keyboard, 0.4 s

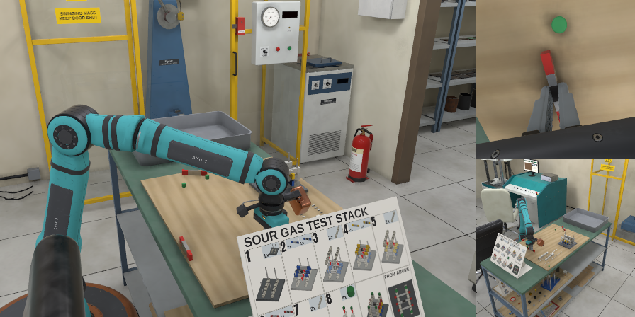R 95 723 1054, 0 100 0, -49 0 87, 10. Base. Camera 758, 0 39 92, 100 -1 0

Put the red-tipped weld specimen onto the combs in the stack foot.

> d1 r24 w2 q1 x9
